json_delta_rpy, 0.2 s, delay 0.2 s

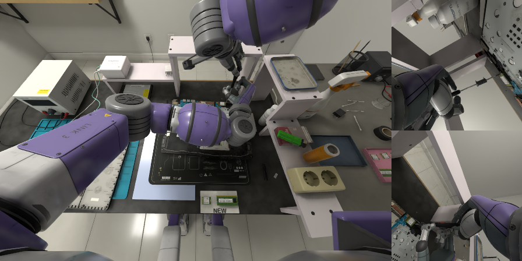R 539 -137 204, -4 -58 -81, 100 -10 2, 6, tips 15 38 123, 23 58 124, 5 59 125, -10 43 55. L 549 -135 140, 90 43 -11, -44 89 -9, 8, tips 18 -31 106, 18 -64 108, 7 -43 73, -10 -41 65. Base. Head 0 63. Camera 164 0 502, 46 0 -89, 0 -100 0

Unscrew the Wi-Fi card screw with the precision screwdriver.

{"right": {"position": {"x": -1.6, "y": -0.4, "z": 0.0}, "rotation": {"roll": -0.5, "pitch": 0.3, "yaw": 20.4}, "grip": 0.00}}
